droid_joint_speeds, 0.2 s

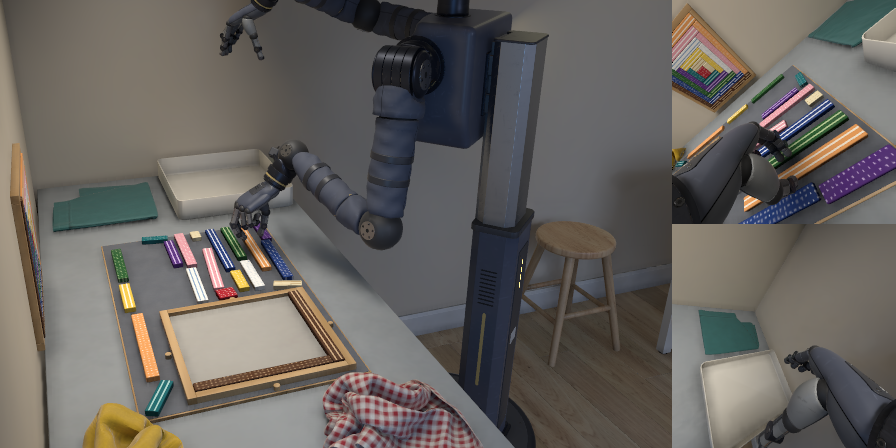R joints 95 12 -71 80 -123 95 -119, 622 4 430, 0 0 -100, 100 0 0, 96, tips 15 -12 123, 21 106 124, 4 106 125, -13 107 122, -28 104 102. L joints -2 11 -16 117 -24 -95 62, 436 254 53, 1 0 -100, -65 -76 0, 28, tips 15 -25 124, 23 -68 125, 6 -68 125, -10 -40 66, -21 -39 59. Torso joints 782. Base. Camera -517 1609 804, 43 -81 -40, -88 -47 1

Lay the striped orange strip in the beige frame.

[0.00, 0.00, 0.00, 0.00, 0.00, 0.00, 0.00, 0.00, 0.000, 0.000, 0.000, 0.000, 0.000, 0.000, 0.000, 0.000, 0.000, 0.000, 0.000, 0.000, 0.000, 0.000, 0.000, -0.07, 0.00, 0.00, -0.17, -0.02, 0.21, 0.09, 0.71, 0.000, 0.000, 0.000, 0.000, 0.000, 0.000, 0.000, 0.000, 0.000, 0.000, 0.000, 0.000, 0.000, 0.000, 0.000, 0.000, 0.000, 0.000, 0.00]
